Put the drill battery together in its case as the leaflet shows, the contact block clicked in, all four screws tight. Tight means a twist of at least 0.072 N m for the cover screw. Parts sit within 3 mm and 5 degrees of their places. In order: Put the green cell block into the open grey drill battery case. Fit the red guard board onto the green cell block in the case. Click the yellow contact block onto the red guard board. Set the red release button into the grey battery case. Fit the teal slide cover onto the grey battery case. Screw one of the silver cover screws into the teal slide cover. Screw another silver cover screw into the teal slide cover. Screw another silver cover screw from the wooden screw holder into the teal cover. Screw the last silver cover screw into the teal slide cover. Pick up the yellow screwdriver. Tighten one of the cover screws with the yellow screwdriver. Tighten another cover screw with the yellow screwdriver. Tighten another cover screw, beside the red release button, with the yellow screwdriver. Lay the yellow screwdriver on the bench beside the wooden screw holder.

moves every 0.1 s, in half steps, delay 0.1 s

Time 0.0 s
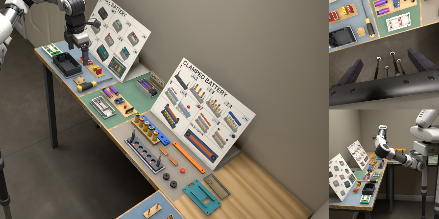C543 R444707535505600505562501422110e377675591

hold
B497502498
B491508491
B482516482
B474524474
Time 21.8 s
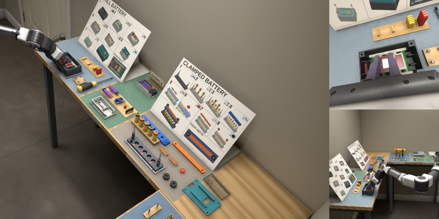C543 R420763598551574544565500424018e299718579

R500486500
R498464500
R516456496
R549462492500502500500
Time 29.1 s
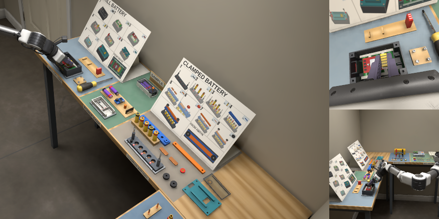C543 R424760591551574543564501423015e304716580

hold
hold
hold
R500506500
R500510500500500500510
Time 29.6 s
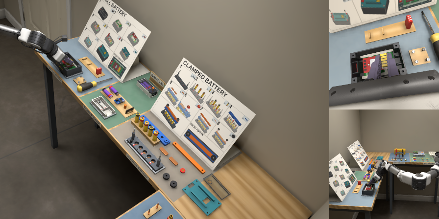C543 R424760591551574543564501423015e304715580

R500508500500500500509
hold
hold
hold
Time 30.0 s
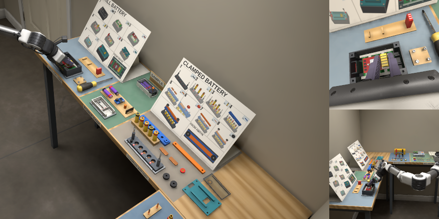C543 R424760591551574543564501423025e304716580

hold
R500496500
R500478498
R503458497502500500500
R532456496505500497500
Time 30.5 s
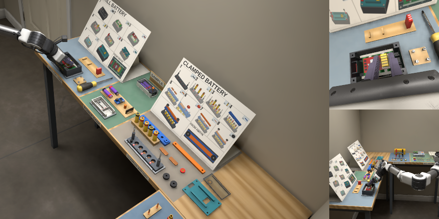C543 R424756590551574544564501423024e304714580

R566466494506500492500
R595486491508500490500
R607502490509500487503
R605508490511500487500
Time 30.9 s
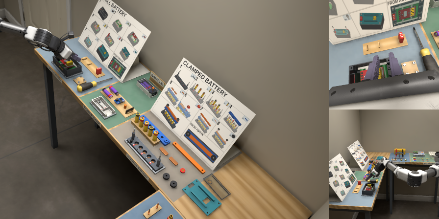C543 R442752589556568548564501423024e320714580

R593510493510500489500
R566518500506500492500
R536526505503502495503
R514518507501502498503e508506498
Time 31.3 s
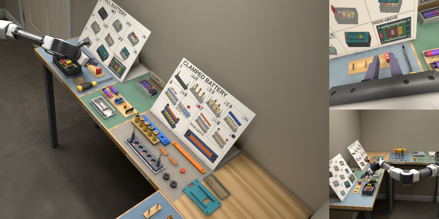C543 R457755588560562551564501423024e333718578

R503506503502500500503
hold
hold
hold
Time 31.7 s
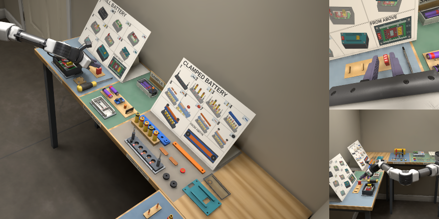C543 R457756588560561551564501423027e333718578

hold
R505510505498498500500
R513520509
R515528509500498500500
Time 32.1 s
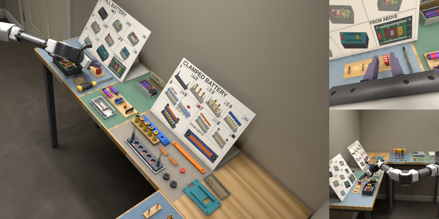C543 R459759590559562551565501424027e334719578

R513526509500496500500
R510522508
R505518505
R502510501
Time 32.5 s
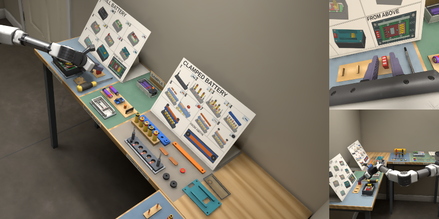C543 R461763591559562552566501425027e337722577

R500502502
hold
R498500500500500500495
R500500500
hold
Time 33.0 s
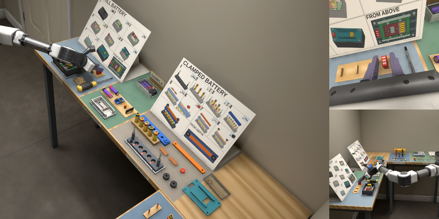C543 R461764591559562552566501425022e337722577

R500500500500500500495
hold
R500500500500500500495
hold
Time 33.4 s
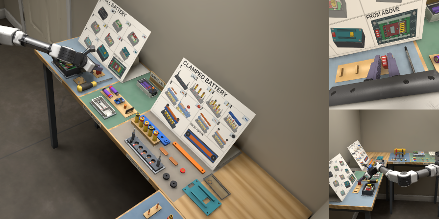C543 R461764591559562552566501425012e337722577

R500500500500500500497
hold
R500500500500500500497
R500500500500500500497
R500500500500500500497
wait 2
R500476500
R496454501
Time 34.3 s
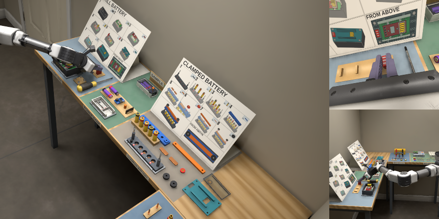C543 R461763591559562552566501425011e337721577

R475442508
R453446516
R425464523
R406482528
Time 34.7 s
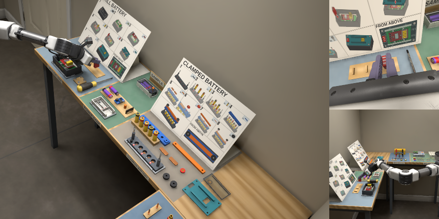C543 R451751594559562552566501425011e327716579

R397492532e390492507
R395496533
R395496533
R399496532498502500500
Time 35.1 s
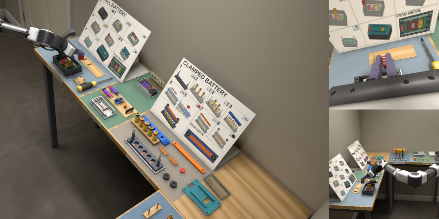C543 R429750601559562552566500425011e303714579

R406496530
R418498525
R446508516
R473518509
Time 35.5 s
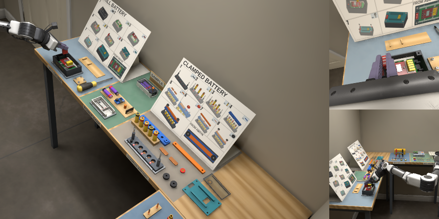C543 R411750607559562551565500424011e286715575

R491516504
hold
R500500500
hold
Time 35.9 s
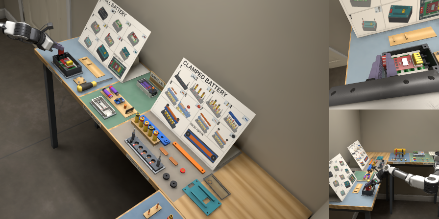C543 R410752607559563551565500424011e284716575

hold
hold
R500510500502500501500
R500520500
R502528500
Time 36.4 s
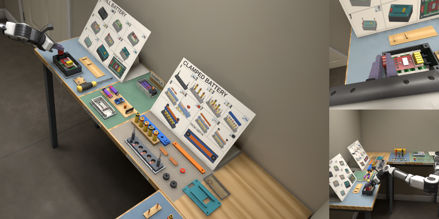C543 R410754607559562551565501424011e285717575

R500530500
R500528500
R500518500
R500508500
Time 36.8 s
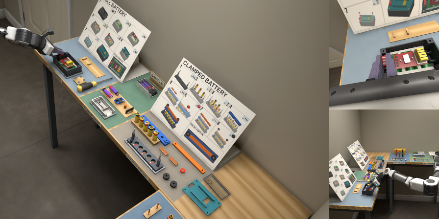C543 R411759607559562552565501424011e285720575

hold
hold
R500502500500500500509
hold
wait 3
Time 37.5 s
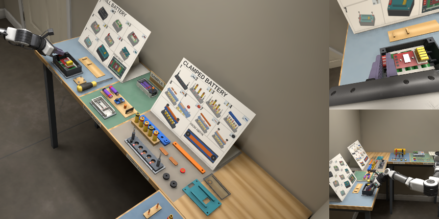C543 R410759607559562551565501424020e285721575

hold
R500488498
R498464499
R500444484
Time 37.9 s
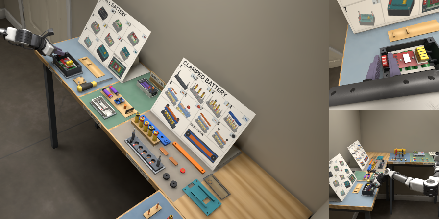C543 R410756607559562551565501424020e284719575

R508434457
R516442432498496500500
R524456414497490503500
R527464402497486503500
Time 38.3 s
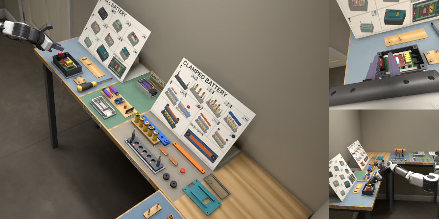C543 R413744594557563553568501426020e290711577

R526468400497486503500e578458513
R525468403497486503500
R526468400497484503500
R527468402497484503500
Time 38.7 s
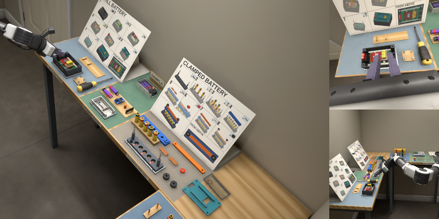C543 R418737575550565557575500433020e308702579

R525470409497484505500
R518474425497486505500
R513482447497486503500
R507490469498488500500
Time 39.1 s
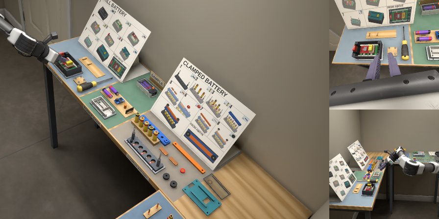C543 R422731556541568561583501444020e328695577

R503496487
hold
hold
hold
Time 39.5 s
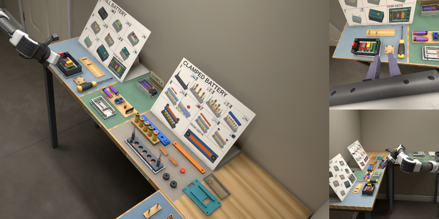C543 R423730554539568562584501446020e330694576

hold
R500502502
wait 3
B502498497
B508494490
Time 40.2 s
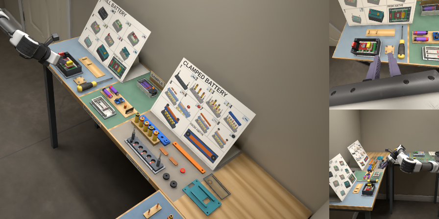C543 R423730554540568562584501446020e331694576

B516488478
B524481466
B531474456
R504502499 B537468447
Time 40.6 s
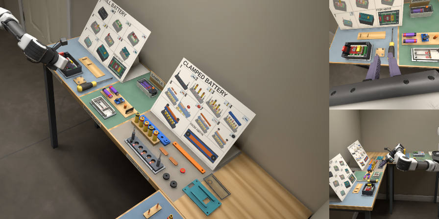C543 R445730541545568558578501438020e355694572

B542464439
B546460432
B549457428
B550456426
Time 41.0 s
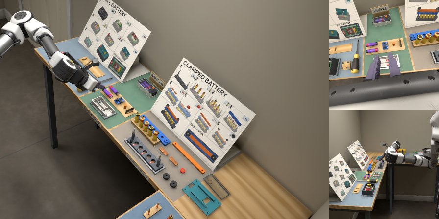C543 R486731506556568548564501423020e404694554

B550456426
B550456427
B548458430
B544462435
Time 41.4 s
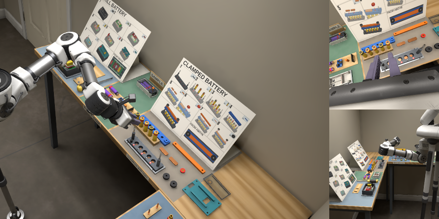C543 R519731464564568536548501412020e453694523

R498498500500500500500 B539466442
B534471450
B527477460
B520484471
